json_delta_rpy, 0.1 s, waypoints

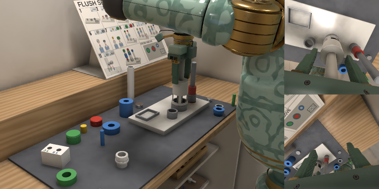R 560 -148 298, 0 0 -100, -28 -96 0, 68. L 390 61 146, 0 0 -100, 20 -98 0, 64. Base. Camera -264 810 483, 70 -61 -38, -66 -75 1

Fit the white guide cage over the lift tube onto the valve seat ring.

{"right": {"position": {"x": 0.0, "y": 0.4, "z": 0.1}, "rotation": {"roll": -0.2, "pitch": -0.2, "yaw": -0.8}}, "left": {"position": {"x": -0.2, "y": 0.8, "z": 6.6}, "rotation": {"roll": -0.4, "pitch": 0.0, "yaw": -0.2}}, "base": {"forward": 0.1, "left": 0.0, "turn_left": 0.0}}
